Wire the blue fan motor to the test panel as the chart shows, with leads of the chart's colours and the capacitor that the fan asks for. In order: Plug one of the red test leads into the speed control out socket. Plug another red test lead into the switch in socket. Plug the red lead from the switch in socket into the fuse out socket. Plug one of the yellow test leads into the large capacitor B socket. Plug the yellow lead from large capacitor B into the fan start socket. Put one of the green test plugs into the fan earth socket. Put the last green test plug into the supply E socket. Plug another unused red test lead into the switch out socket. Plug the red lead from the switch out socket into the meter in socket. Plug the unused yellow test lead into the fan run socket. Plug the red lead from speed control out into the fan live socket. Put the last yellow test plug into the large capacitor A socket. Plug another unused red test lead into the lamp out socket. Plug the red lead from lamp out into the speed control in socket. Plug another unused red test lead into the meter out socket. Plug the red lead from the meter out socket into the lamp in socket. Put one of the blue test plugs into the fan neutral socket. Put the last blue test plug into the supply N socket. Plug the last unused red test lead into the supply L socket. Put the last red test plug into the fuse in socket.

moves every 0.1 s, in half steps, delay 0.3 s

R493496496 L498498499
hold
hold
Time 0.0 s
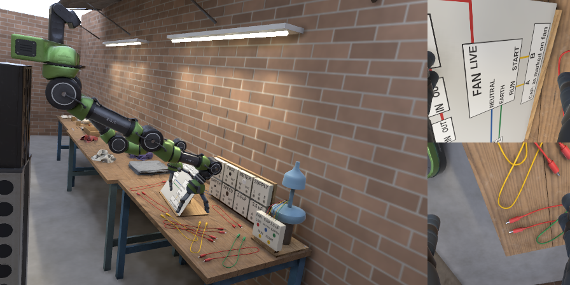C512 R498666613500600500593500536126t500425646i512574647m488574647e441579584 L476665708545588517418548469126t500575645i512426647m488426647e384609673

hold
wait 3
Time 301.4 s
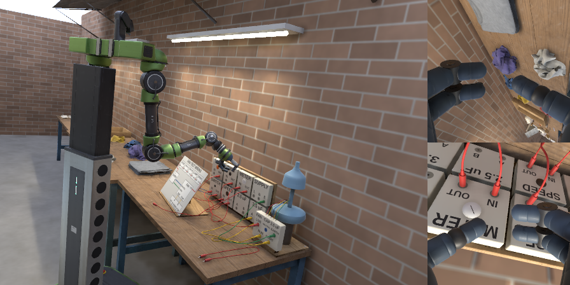C512 R541636713543586528420522556024t500479630i512520631m488520630e426616674 L310608831542566563417555498025t500521630i512480631m488480630e330616735

R346488557496448491500
R345508551493446497500
R345528544490446499500
R349550536486446504500
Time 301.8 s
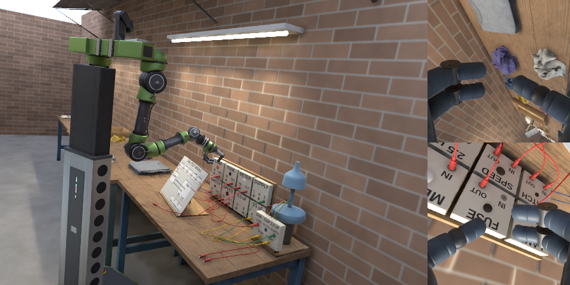C512 R516630724541582539410530531024t500479630i512520631m488520630e408614662 L310609831542566563417555498025t500521630i512480631m488480630e330616735

R354570528486448507500
R362586519482448509500
R368600510480448510500
R376610500479450511500
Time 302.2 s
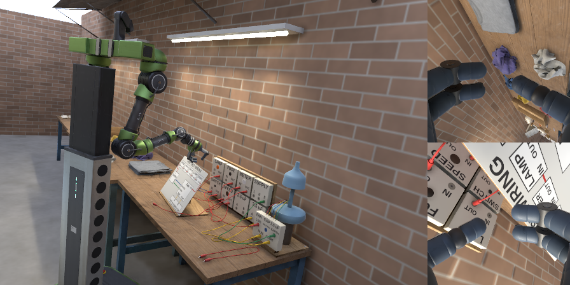C512 R491637731529585544405531502024t500479630i512520631m488520630e398609647 L310609831542566563417555498025t500521630i512480631m488480630e330616735

R383618493479452511500
R389624487479456511500
R394628481479456511500
R398630476479456511500
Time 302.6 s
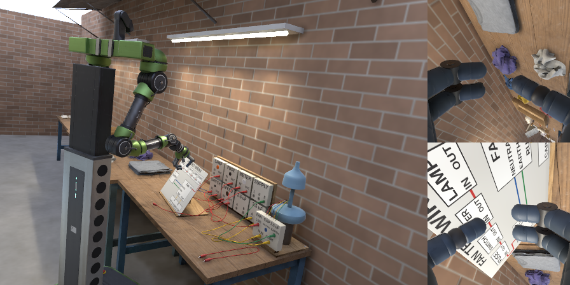C512 R470654732512591539407524472024t500479630i512520631m488520630e397604635 L310608831542566563417555498025t500521630i512480631m488480630e330616735

R402630473478456510500
R405632471478456510500
R411630470478458510500
R428614470479466509500
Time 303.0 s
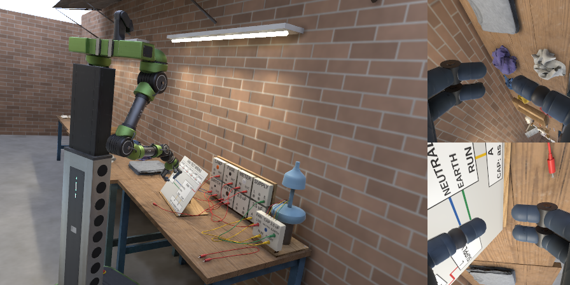C512 R453675728498596528416514447024t500479630i512520631m488520630e402602629 L310608831542566563417555498025t500521630i512480631m488480630e330616735

R448590474483476506500
R469556482489486505500
hold
hold
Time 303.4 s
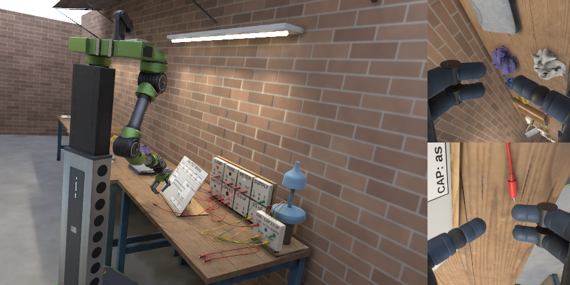C512 R440695723489598515429503430024t500479630i512520631m488520630e410604628 L310608831542566563417555498025t500521630i512480631m488480630e330616735

hold
hold
hold
hold
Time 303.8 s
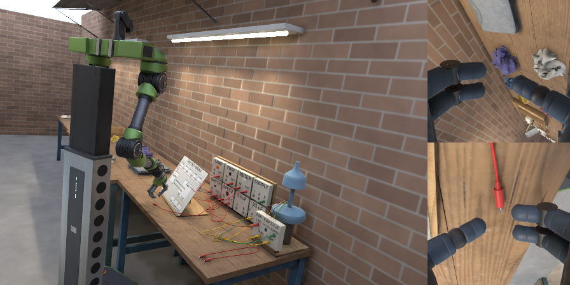C512 R438698722488598512431500428024t500479630i512520631m488520630e411604629 L310608831542566563417555498025t500521630i512480631m488480630e330616735

R502500499
hold
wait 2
R502516499t500503500i500496500m500496500
R501532497t500505498i500496499m500497499
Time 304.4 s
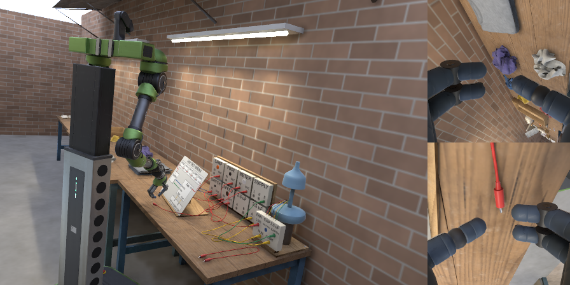C512 R438698722488598512431500428024t500479630i512520631m488520630e411604629 L310608831542566563417555498025t500521630i512480631m488480630e330616735

R501544497t500503500i500497500m500497500
R501546497498498501500t500505498i500496499m500497499
R501542497t500499501i500499500m500499501
R502536499
R501532497500500500500t500498501i500501500
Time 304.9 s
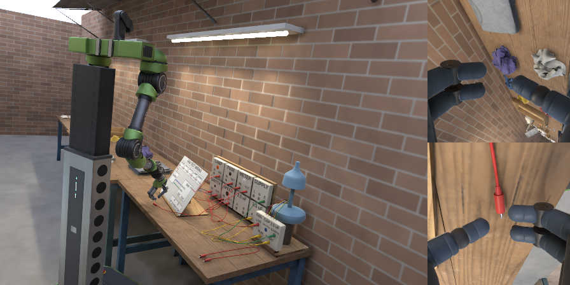C512 R438703722487598512431500428017t500483629i512517631m488517630e411605631 L310608831542566563417555498025t500521630i512480631m488480630e330616735

R501528497
R499526498
R500522500
R500516500
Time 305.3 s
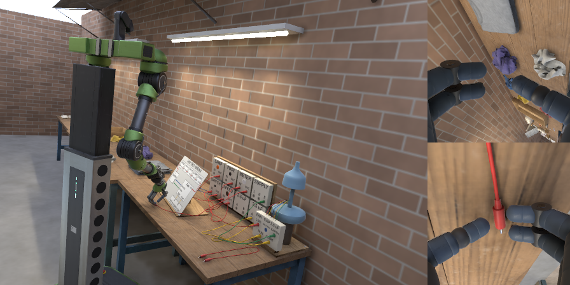C512 R438710722487598511431499427017t500482629i512516630m488517631e411607634 L310608831542566563417555498025t500521630i512480631m488480630e330616735

hold
hold
hold
Rt500503501i500497501m500495500
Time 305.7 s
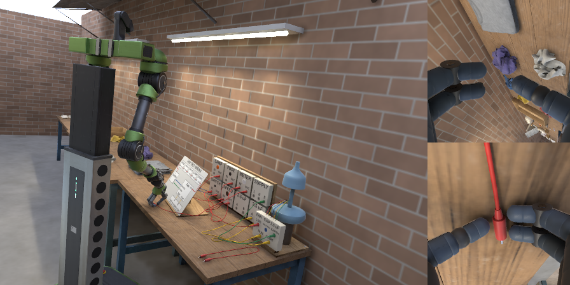C512 R438713722487598512431500427017t500483629i512516630m488517631e412608636 L310608831542566563417555498025t500521630i512480631m488480630e330616735

R501504497t500504501i500496501
Rt500504501i500496501m500495500
Rt500504501i500496501m500495500
Ri500496501m500494500
